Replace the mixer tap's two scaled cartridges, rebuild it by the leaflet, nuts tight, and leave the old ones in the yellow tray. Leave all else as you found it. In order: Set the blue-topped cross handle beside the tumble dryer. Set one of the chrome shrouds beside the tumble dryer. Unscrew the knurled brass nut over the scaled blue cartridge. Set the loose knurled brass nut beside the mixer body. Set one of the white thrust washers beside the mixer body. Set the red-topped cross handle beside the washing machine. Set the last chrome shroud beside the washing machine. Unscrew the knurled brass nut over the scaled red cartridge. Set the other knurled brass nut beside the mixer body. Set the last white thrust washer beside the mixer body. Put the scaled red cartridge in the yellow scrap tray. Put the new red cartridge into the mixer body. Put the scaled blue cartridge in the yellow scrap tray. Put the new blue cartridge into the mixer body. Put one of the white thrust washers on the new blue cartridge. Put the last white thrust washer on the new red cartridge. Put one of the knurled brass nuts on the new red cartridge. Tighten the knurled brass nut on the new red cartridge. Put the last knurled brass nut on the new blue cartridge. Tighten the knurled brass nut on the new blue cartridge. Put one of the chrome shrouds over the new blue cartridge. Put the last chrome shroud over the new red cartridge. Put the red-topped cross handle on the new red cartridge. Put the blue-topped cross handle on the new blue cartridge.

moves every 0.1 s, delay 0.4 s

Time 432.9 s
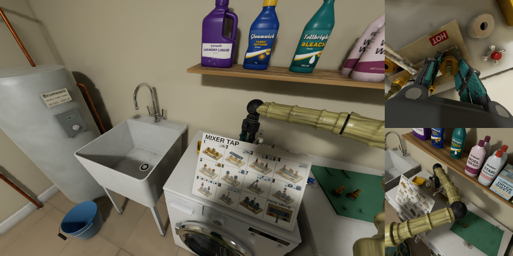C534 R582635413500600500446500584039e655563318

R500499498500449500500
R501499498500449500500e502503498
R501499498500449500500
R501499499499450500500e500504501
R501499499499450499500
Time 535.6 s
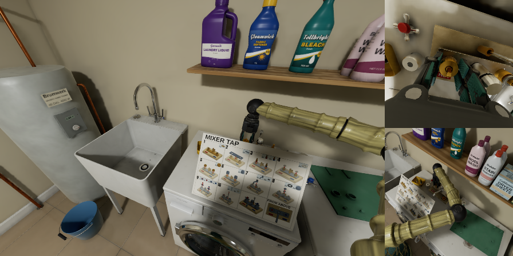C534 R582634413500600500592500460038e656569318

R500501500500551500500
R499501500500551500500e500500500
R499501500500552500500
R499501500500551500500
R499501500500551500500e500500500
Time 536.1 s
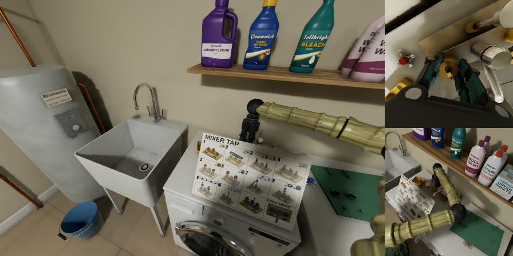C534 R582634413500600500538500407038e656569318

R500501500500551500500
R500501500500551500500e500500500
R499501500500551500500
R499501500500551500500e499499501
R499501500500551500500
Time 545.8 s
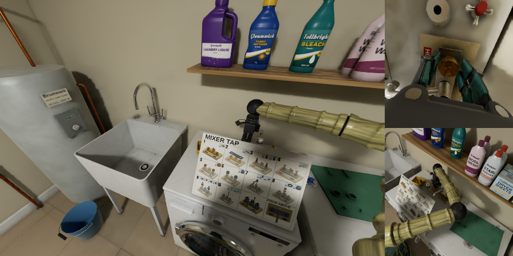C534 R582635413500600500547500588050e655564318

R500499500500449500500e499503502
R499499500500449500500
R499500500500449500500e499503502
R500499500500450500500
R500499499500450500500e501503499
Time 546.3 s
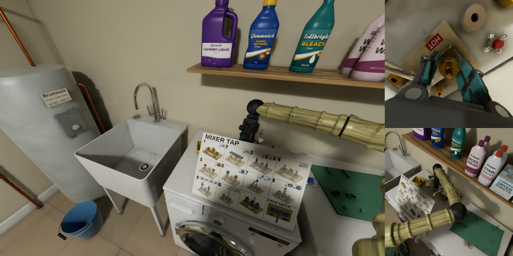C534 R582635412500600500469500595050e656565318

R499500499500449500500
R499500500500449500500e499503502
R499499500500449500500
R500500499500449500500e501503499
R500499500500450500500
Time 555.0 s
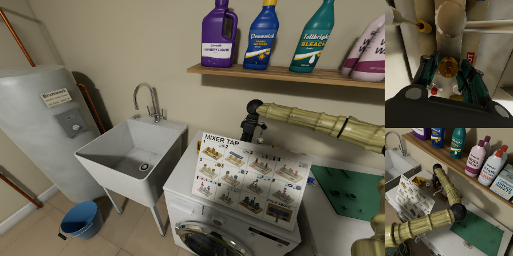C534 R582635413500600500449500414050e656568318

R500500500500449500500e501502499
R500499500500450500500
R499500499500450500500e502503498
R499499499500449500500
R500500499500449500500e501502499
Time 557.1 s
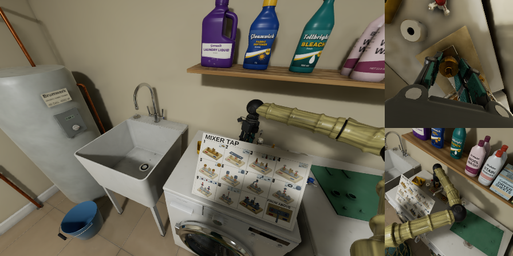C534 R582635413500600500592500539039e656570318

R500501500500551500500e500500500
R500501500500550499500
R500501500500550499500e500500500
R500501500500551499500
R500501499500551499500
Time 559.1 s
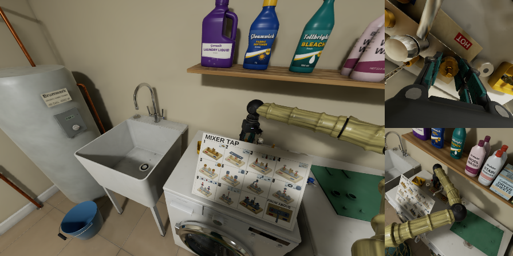C534 R582636413500600500401499510039e656567318

R500501499500550500500e499499501
R500501499500551500500
R500501499500551500500e499499501
R500501499500551500500
R500501500500551500511e499499501
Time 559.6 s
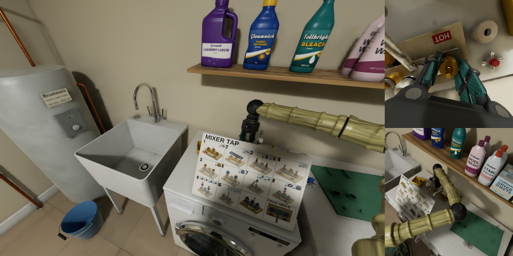C534 R582636413500600500450499587039e656566318

R500501500499537500500
R499500499500517500500
hold
hold
R499499500500487500500
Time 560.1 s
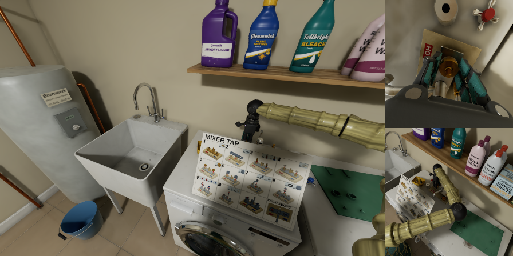C534 R582636413500600500540500592048e656565318

R500500500500466500500e500504501
R500500500500453500500
R499500500500449500500
R499499500500449500500e499503502
R499499500500449500500
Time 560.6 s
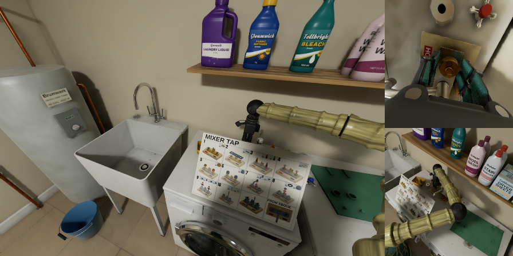C534 R582636413500600500526500597050e656565318

R500500500500450500500e500502500
R500499499500450500500
R499499499500449500500e500504501
R499499500500449500500
R500501500500449500500e500501500
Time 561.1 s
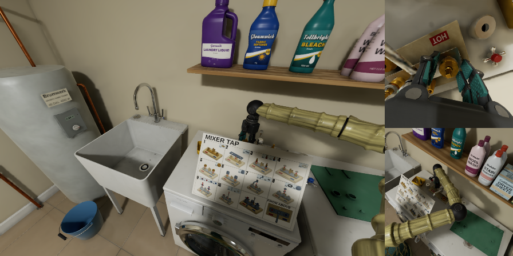C534 R582636413499600500444500583050e656566318

R499499500500449500500e500502500
R499499499500449500500
R499499500500450500500e501502499
R499499500500449500500
R500500500500449500500e500504501
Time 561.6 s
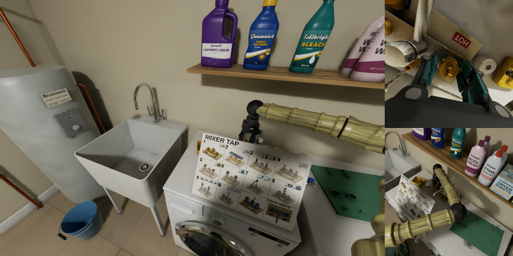C534 R582636413499600500400499502050e656567318

R500499500500450500500
R500500499500450500500
R499499499500449500500e500502500
R499499500500449500500
R499500500500449500500e501502499
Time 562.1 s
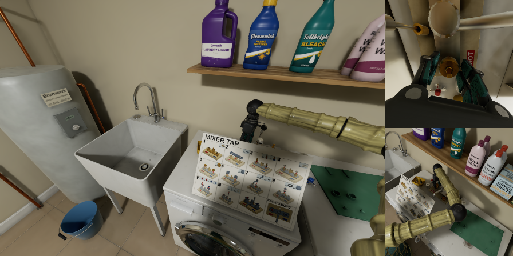C534 R582636413500600500440500420050e656568318

R499499500500449500500
R499500499500449500500e502503498
R499499500500450500500
R500500499500449500500e501502499
R500499500500449500500
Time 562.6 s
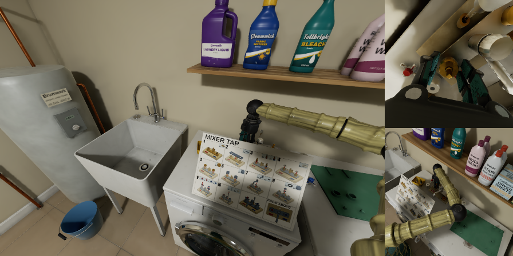C534 R582636413500600500531500405050e656569318

R500500499500450500500e501503499
R499499500500450500500
R499500500500449500500e501503499
R499498500500455500500
R500499499499475500500
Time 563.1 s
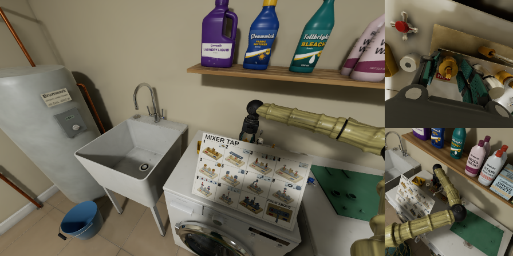C534 R582636413500600500595500470050e656569318

hold
R499500500500499500500
R499500500500500500480
hold
hold
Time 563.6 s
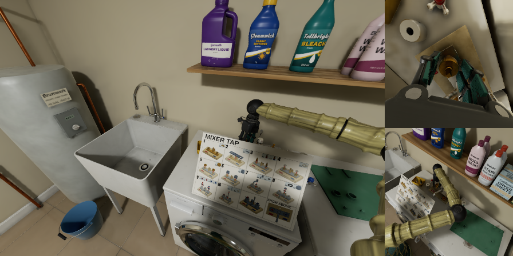C534 R582635413500600500592500539050e656569318

hold
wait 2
R500500500501521500500e501501499
R500500500501542500500
R500500500500550500500e500499500
R500500500500551499500
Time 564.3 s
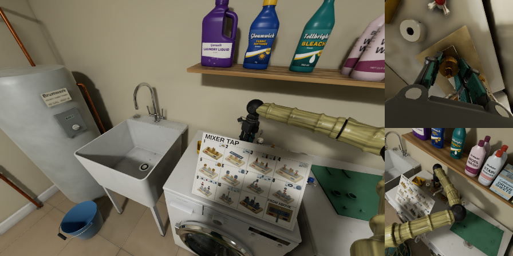C534 R582635413500600500592500539039e656569318

R500500500500551499500e500500500
R500500500500551499500
R500500500500550499500e500500500
R500500500500550499500
R500500500500551499500
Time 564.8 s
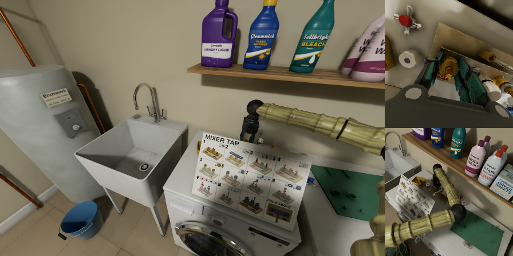C534 R582636413499600500589500454039e656569318

R500500500500551499500e500499500
R500500500500550499500
R500500500500550499500e500500500
R500500500500551500500
R500500500500551500500
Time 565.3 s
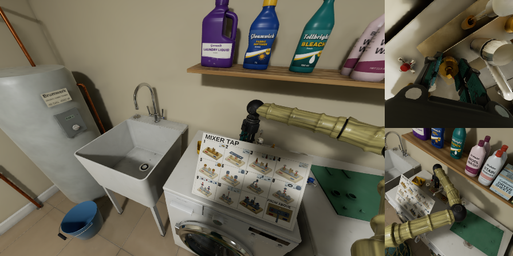C534 R582636413499600500524500403039e656568318

R500500499500550500500e500499500
R500500499500550499500
R500500499500551500500e499499501
R500500499500551500500
R500500499500551500500e499499501
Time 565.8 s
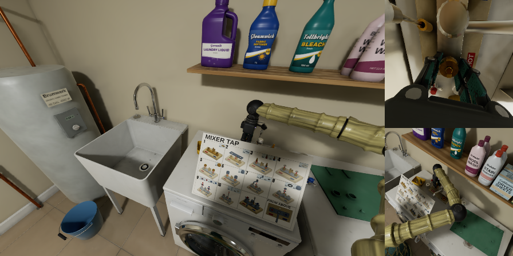C534 R582636413500600500435500424039e656568318

R500500499500549500500
R500500499500539500500e500500500
R500500499500528500500
R500500499500522500500
R500500499500521500500
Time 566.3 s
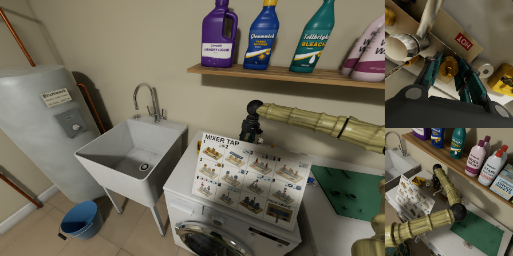C534 R582636413500600501400500508039e656567318

R500500499500522500500e500500500
R500500499500522500500
R500499500500498500500
hold
hold
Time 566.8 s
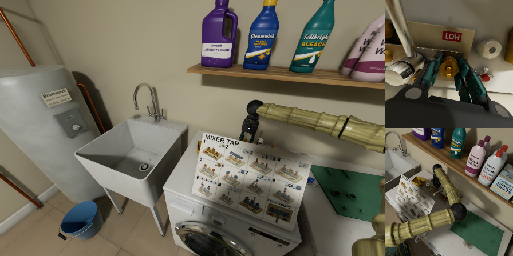C534 R582636413500600501417500555039e656566318

hold
hold
R500499500500509500500
R500499500500519500500
R500499500500523500500e500501500
R500499500500523499500
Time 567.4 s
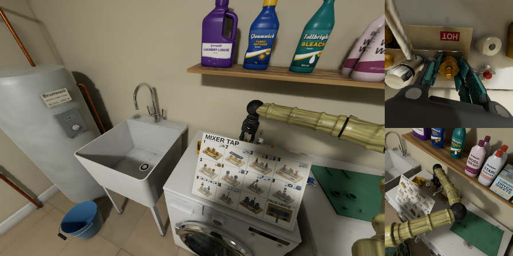C534 R582636413500600500419500558039e656566318

R500499500500515499500
R500499500500507500500
hold
hold
R500499500500502500514
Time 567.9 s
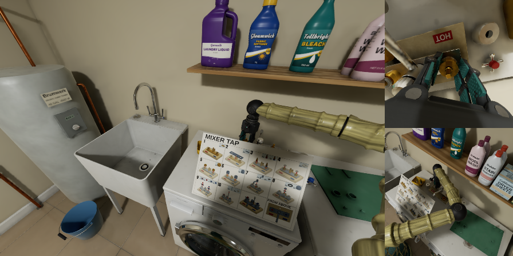C534 R582636413500600500441500580039e656566318

hold
hold
hold
hold
hold
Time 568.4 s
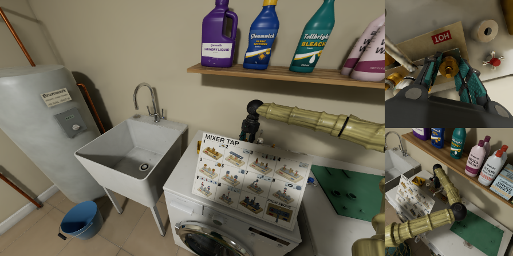C534 R582636413500600500443500583045e655565318

R499486499
R499471499
R500459496500499499500e501488496
R502456492500497499500e504489492
R507463480500492500500e511493483
R513473468500487500500e518499474
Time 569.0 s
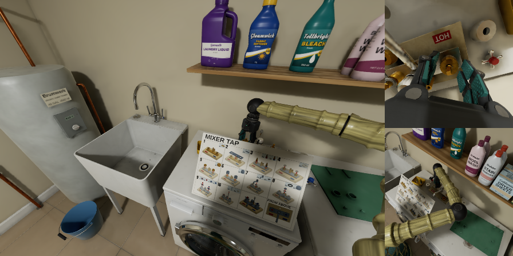C534 R582632413500600500444500583053e655564317

R519484462499485500500e522505468
R522493462499483500500e523509465
R527503467499482500500e522513465
R532511473499483500500e520515466
R536520480499483500500e517518469
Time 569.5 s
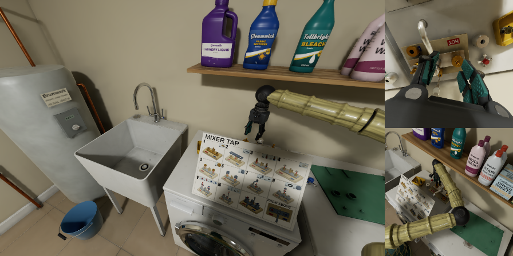C534 R587613401500600501431499572053e663561306

R537527486499483500500
R532534490499486500500
R526540492500489499500
R515536495500493499500
R507529498
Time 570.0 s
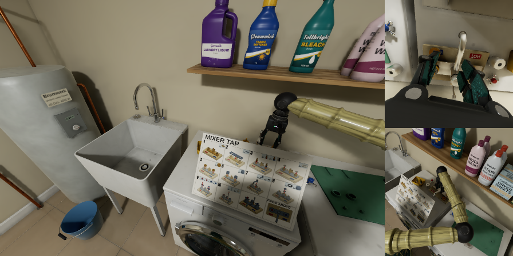C534 R603619388500600501413500549053e672568291

R501516499500499500500
hold
hold
hold
R500505501
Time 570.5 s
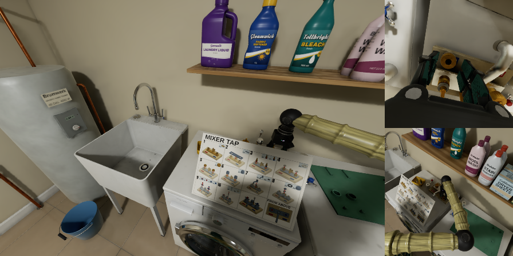C534 R613637385500600500407500536053e676574283

R500510501
R500513500
R499513500
R499510499
R499506499
